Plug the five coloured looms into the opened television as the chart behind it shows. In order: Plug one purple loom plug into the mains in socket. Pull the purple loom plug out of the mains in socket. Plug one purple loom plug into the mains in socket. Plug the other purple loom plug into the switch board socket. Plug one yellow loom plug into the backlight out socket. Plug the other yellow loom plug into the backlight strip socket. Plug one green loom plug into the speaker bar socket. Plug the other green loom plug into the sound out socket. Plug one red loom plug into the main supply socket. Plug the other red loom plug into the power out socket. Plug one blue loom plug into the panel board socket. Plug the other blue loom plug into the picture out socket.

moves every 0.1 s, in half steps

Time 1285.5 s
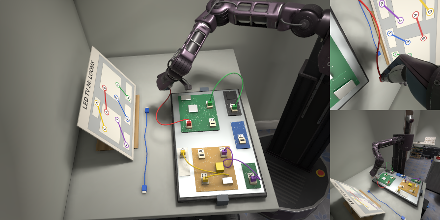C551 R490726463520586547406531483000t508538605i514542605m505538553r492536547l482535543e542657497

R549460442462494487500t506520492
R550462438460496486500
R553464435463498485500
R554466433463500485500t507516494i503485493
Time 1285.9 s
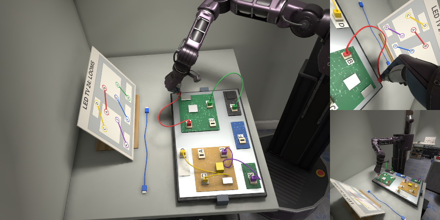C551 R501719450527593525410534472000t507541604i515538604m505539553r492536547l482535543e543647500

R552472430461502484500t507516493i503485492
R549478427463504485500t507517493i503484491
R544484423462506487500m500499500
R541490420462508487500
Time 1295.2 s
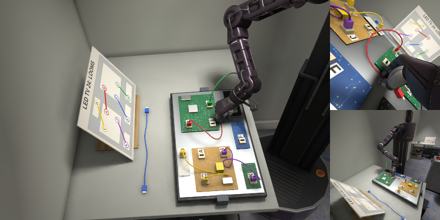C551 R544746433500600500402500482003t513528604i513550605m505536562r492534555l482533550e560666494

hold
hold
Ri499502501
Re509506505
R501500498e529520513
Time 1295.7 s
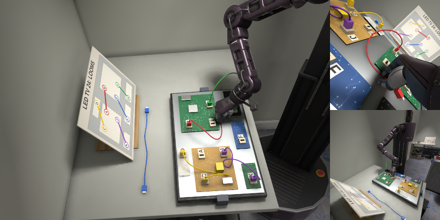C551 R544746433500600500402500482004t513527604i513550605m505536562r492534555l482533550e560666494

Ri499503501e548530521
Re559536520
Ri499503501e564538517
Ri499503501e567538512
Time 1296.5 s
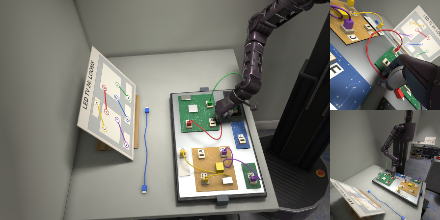C551 R544746433501600500402501482004t513527604i513551605m505536562r492534555l482533550e587681499

Re580536476
R501498498501502502500t500497500i499508501e573530472
R501488498e544516484
R500478500502504501500i499508501e516504496
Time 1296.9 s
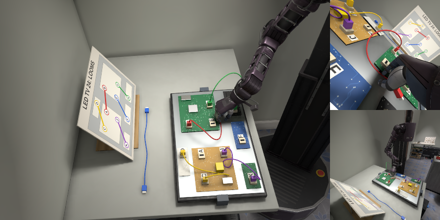C551 R544745433500600501401500483008t512525604i513555605m505536562r492534555l482533550e600687495

R497476510508512500500i499506500
R498480520515522500500i500499500
R496486526519528499500i500496499
R495490530523532501500e518518462
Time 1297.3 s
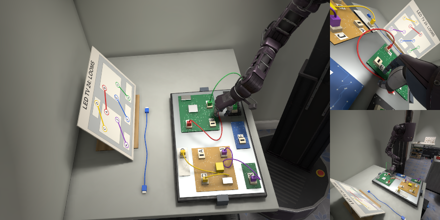C551 R543741437501600509400501496010t512524604i512558606m505536562r492534555l482533550e602688492

R493492531523534501500e547528433
R495496532523532501500e571532409
R500502534519524499500i500499500e561522422
R503510532513516500500e530508463
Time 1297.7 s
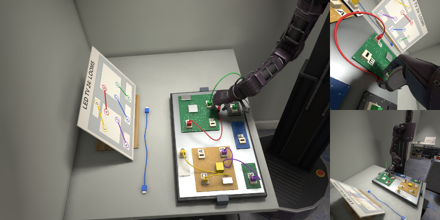C551 R542740445504597523402500517009t512524604i512555605m505536562r492534555l482533550e613693478

R500516527506508500500
R498518520
R502516509
R506514500
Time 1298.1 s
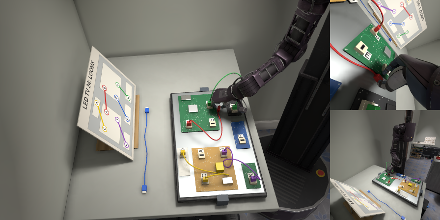C551 R542744449505597525402500521009t512524604i513555605m505536562r492534555l482533550e614693478

R510508495
R510504495
R509502497
R509502497
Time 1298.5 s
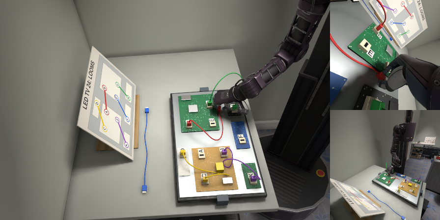C551 R544745449505597526402500521009t512524604i513555605m505536562r492534555l482533550e616693477

hold
hold
hold
hold
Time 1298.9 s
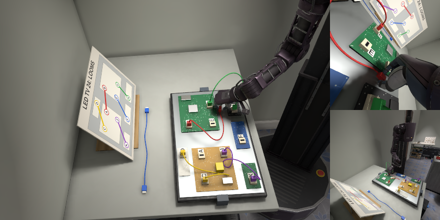C551 R544745449505597525402500521009t512524604i513555605m505536562r492534555l482533550e616693477

hold
R500500500
R500502500
R500504500
R501504498
R501504498
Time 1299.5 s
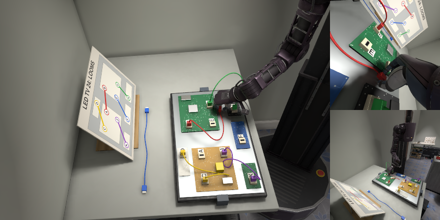C551 R544746449505597525402500521009t512524604i513554605m505536562r492534555l482533550e616693477

hold
hold
Ri500501501
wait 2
Ri500502500
Rt500504500i500495500
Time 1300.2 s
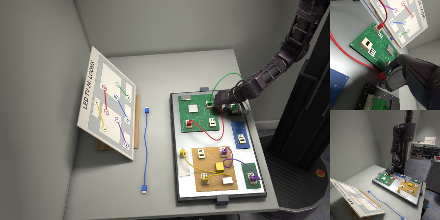C551 R544746449505597525402500521008t512524604i513554605m505536562r492534555l482533550e616693477

hold
hold
Rt500504500i501494500
Rt501502500i501496499
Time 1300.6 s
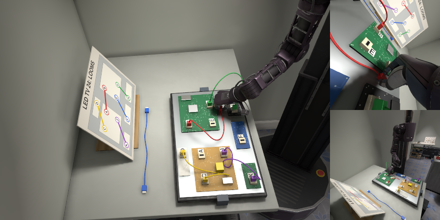C551 R544746449505597525402500521003t512527605i513549606m505536562r492534555l482533550e616693477

Rt501508498i502490497m500500498r500500499l500500499
Rt501513495i502486493m500500497r500500497l500500498
Rt501515495i502486494l501500498
Rt502516494i503485494m500500497l501500498
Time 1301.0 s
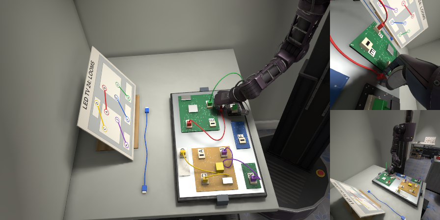C551 R544746449505597525402500521001t512528604i513547605m505536560r492534553l482533548e616693477

Rm500500497r500500498l501500498
Rr500500498
Rt502515495m500500497r500500498l500500498
hold
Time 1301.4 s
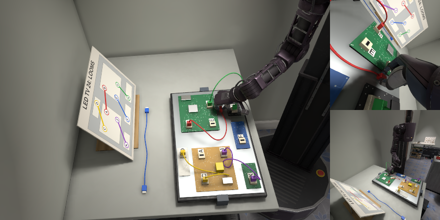C551 R544746449505597525402500521001t512529604i516548606m505537556r492533551l483533546e616693477

Ri500484493m500500498r500500498l500500498
R501494496t503514495m500500498r500500498
R502486494
R500476487500496500500
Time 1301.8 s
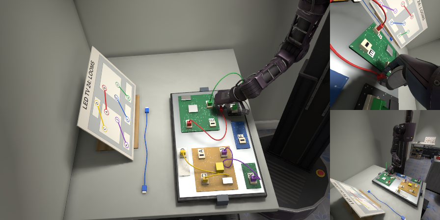C551 R544745448505597525402500521001t512529604i515548606m505537554r492533549l482533545e616693477

R497470482500490500500t504515495i501484494m500501499r500501499l500501499
R492472477500480500500
R489478476502470501500
R484484476502464501500
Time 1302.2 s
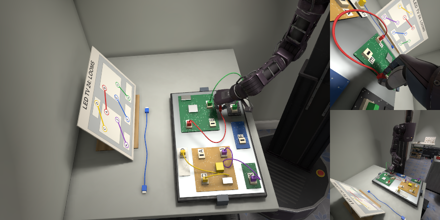C551 R542739444501596526400500504002t514529604i513548606m505538553r492534548l482534544e614693479

R481488480500460500500r499501499l500501499
R478492483498460499500
R477496487500460500500
R474500488500458500500e455482545
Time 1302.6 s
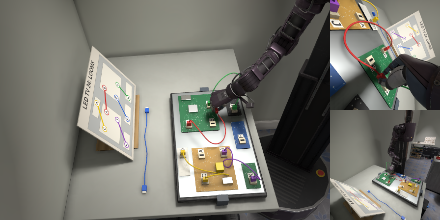C551 R537738441493596526403500476002t514529604i513548606m505538553r491535547l482535543e608691486

R473502492500458500500e450478548
R474502496500460500500
R473504498500460500500
R473508500498460499500
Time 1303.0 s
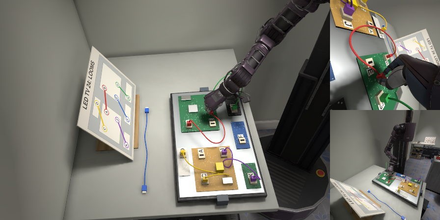C551 R531739440486596523414500448002t514529604i513548606m505538553r491535547l482535543e598686495

R472510504498460499500
R474512505500462500500
R477514506500466500500
R484514504500474500500
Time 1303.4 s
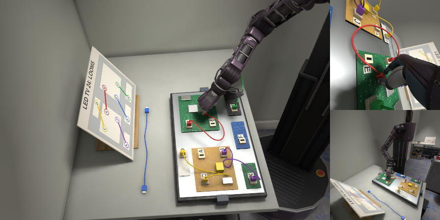C551 R526742441481596519430500428001t514529604i513548606m505538553r491535547l482535543e588680502

R489514503500482500500
R494510500500490500500
R498506499
R501504498t501515495r500501499
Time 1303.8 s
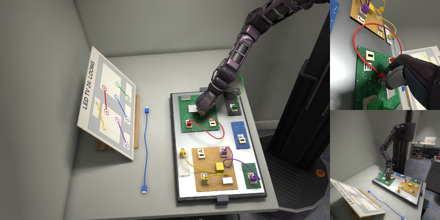C551 R524744441480596517435500424002t514529604i513548606m505538553r491535547l482535543e584677503

hold
hold
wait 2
Rt500507498i501492497
R502500499t501500500i500499500
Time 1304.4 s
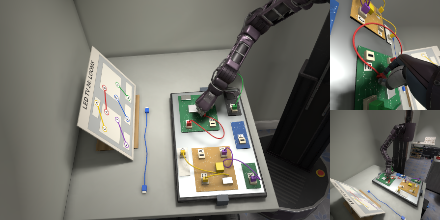C551 R524744441480596517435500424002t513528604i513548606m505538553r491536547l482535543e584677503

Rt500498500i500502500
Rt500496500i500504500
Rt499494500i499508499m500500502r500500501l500500501
Rt499494500m500499504r500498505l501498502
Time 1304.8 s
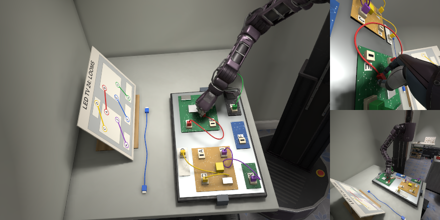C551 R524744441480596517435500424008t513524604i513552606m505538553r491536547l482535543e584677503

Rt499498500i499504500m500499503r500499504l500498504
Rt500501500i500501500m500499505r500499503l500499503
Rt500502500m500500504r500500502l500500502
Rl500501503
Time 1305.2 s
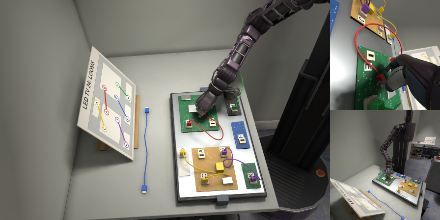C551 R524744441480596517435500424011t513523605i513556606m506536559r492534551l482533546e584677503

Rm500501503r500500502
Rm500500502
Rr500500502l500500501
Rm500500501
Rr500500502
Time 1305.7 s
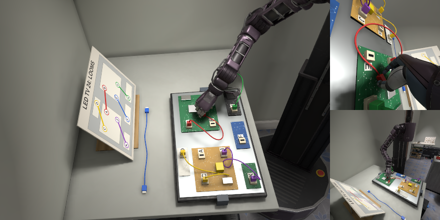C551 R524744441480596517435500424011t513523605i513556605m506537562r492534555l481534549e584677503

R501500498
hold
R501498498l501499501
R501492498
R502484499
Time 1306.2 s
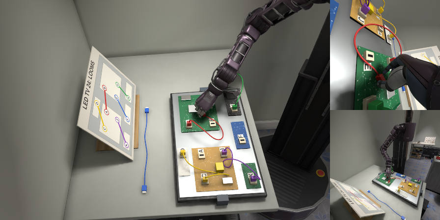C551 R524743441480596517435500424011t513523605i513556605m506537562r492534555l482533550e584677503

R503474497505498506500
R506466495509498511500
R511468493515498519500
R514472489522496525500
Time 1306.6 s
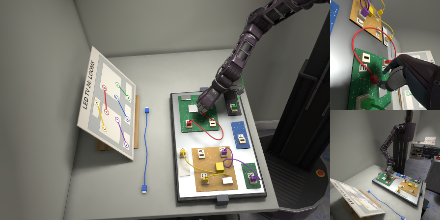C551 R525737441471592524436500423011t513523605i513556605m506537562r492534555l482533550e586678504

R516480488524496530500
R514488488526496533500
R514498489526496533500
R511502491526494531500
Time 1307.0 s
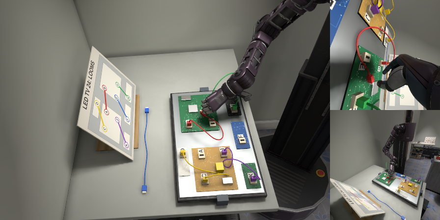C551 R527735439450578538439499421011t513523605i513556605m506537562r492534555l482533550e594683499

R511506493524494530500
R511508493523496528500
R508506494516498522500
R506502495512498514500
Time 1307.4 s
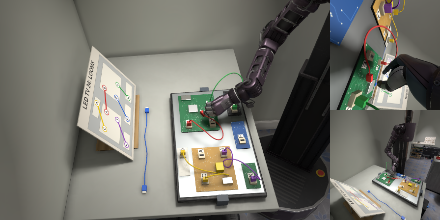C551 R528735439437562546441500419011t513523605i513556605m506537562r492534555l482533550e600687494

R503500497506498508500
hold
hold
hold
hold
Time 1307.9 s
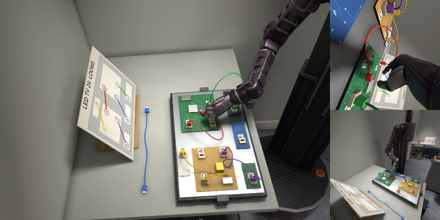C551 R529735439435560547441500419011t513523605i513556605m506537562r492534555l482533550e601687493

R501506496501506498500i500499500
R502516492499514498500e501510475
R502526488497522497500
R502534486497526497500
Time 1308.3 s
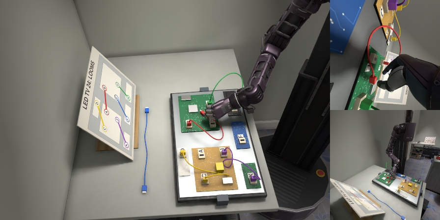C551 R529739437442562553433500426010t513523605i513555606m506537562r492534555l482533550e601689489

R498534491497522497500
R496530501499512498500
R494520507
R496510505
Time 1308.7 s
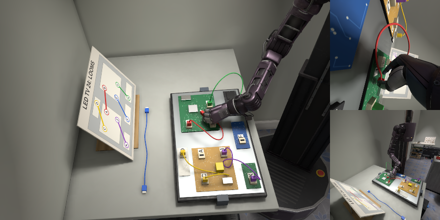C551 R528745438447563557427500432010t513523605i513555606m506537562r492534555l482533550e602692482

R498504501
hold
hold
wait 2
Rt500505500i501494500
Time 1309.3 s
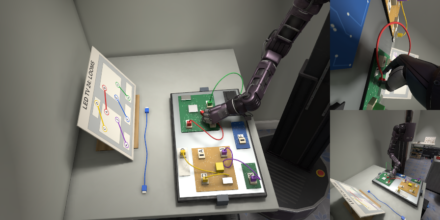C551 R528745438447563557427500431010t513523605i513555606m506537562r492534555l482533550e601691482

hold
Rt500505500i501494500
Rt500505500i500494500
Rt500505500i500494500
